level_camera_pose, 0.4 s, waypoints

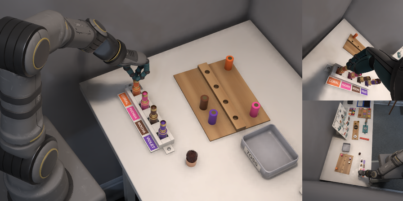R -34 1020 845, 0 100 1, 98 0 19, 0, tips 12 37 103, 20 42 105, 5 43 104. Base. Camera 1107, 1 80 60, 100 -1 0
R491755461500600501598500519000t500500500i500500500m500500500 B500500500

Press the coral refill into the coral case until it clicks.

R499750460500600500599500517027t500481501i500519501m500518501
